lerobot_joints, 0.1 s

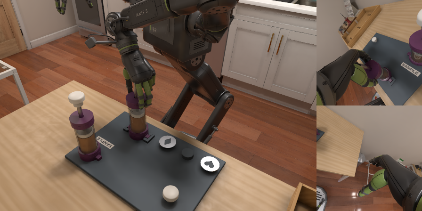R joints 122 60 -74 129 -85 101 -111, 356 -208 323, -1 0 -100, 100 0 -1, 96, tips 15 -12 123, 21 106 124, 4 106 125, -13 107 122, -28 104 102. L joints -47 145 50 121 101 -98 157, 386 249 166, 0 -1 -100, -6 -100 1, 67, tips 14 -5 124, 24 -87 125, 6 -88 125, -10 -40 66, -21 -39 60. Torso joints 408. Base. Camera 711 787 615, -48 -63 -61, -80 60 0
{"right_j1.pos": 121.7, "right_j2.pos": 60.0, "right_j3.pos": -74.3, "right_j4.pos": 128.9, "right_j5.pos": -84.8, "right_j6.pos": 100.5, "right_j7.pos": -111.0, "right_grip.pos": 100, "right_thumb_x.pos": 15.0, "right_thumb_y.pos": -12.0, "right_thumb_z.pos": 123.1, "right_index_x.pos": 21.1, "right_index_y.pos": 105.6, "right_index_z.pos": 124.2, "right_middle_x.pos": 4.0, "right_middle_y.pos": 106.3, "right_middle_z.pos": 125.3, "right_ring_x.pos": -12.5, "right_ring_y.pos": 106.7, "right_ring_z.pos": 121.6, "right_little_x.pos": -28.1, "right_little_y.pos": 104.4, "right_little_z.pos": 102.2, "left_j1.pos": -46.9, "left_j2.pos": 145.0, "left_j3.pos": 50.3, "left_j4.pos": 121.1, "left_j5.pos": 100.8, "left_j6.pos": -98.0, "left_j7.pos": 156.9, "left_grip.pos": 70, "left_thumb_x.pos": 14.4, "left_thumb_y.pos": -5.4, "left_thumb_z.pos": 124.3, "left_index_x.pos": 23.9, "left_index_y.pos": -87.0, "left_index_z.pos": 125.4, "left_middle_x.pos": 6.0, "left_middle_y.pos": -87.6, "left_middle_z.pos": 125.2, "left_ring_x.pos": -9.9, "left_ring_y.pos": -40.3, "left_ring_z.pos": 65.8, "left_little_x.pos": -21.1, "left_little_y.pos": -39.1, "left_little_z.pos": 59.8, "t1.pos": 408.1, "forward.pos": 0.0, "left.pos": 0.0, "turn_left.pos": 0.0}

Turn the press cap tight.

{"right_j1.pos": 121.7, "right_j2.pos": 60.0, "right_j3.pos": -74.2, "right_j4.pos": 129.0, "right_j5.pos": -84.7, "right_j6.pos": 100.5, "right_j7.pos": -110.9, "right_grip.pos": 100, "right_thumb_x.pos": 14.9, "right_thumb_y.pos": -12.0, "right_thumb_z.pos": 123.1, "right_index_x.pos": 21.1, "right_index_y.pos": 105.6, "right_index_z.pos": 124.3, "right_middle_x.pos": 3.9, "right_middle_y.pos": 106.3, "right_middle_z.pos": 125.3, "right_ring_x.pos": -12.6, "right_ring_y.pos": 106.7, "right_ring_z.pos": 121.6, "right_little_x.pos": -28.2, "right_little_y.pos": 104.3, "right_little_z.pos": 102.2, "left_j1.pos": -47.7, "left_j2.pos": 145.9, "left_j3.pos": 50.1, "left_j4.pos": 118.4, "left_j5.pos": 104.3, "left_j6.pos": -99.2, "left_j7.pos": 161.4, "left_grip.pos": 63, "left_thumb_x.pos": 15.4, "left_thumb_y.pos": -5.4, "left_thumb_z.pos": 124.3, "left_index_x.pos": 23.9, "left_index_y.pos": -82.0, "left_index_z.pos": 125.4, "left_middle_x.pos": 6.0, "left_middle_y.pos": -82.6, "left_middle_z.pos": 125.2, "left_ring_x.pos": -10.0, "left_ring_y.pos": -40.4, "left_ring_z.pos": 65.2, "left_little_x.pos": -21.6, "left_little_y.pos": -39.1, "left_little_z.pos": 60.0, "t1.pos": 408.3, "forward.pos": 0.0, "left.pos": 0.0, "turn_left.pos": 0.0}
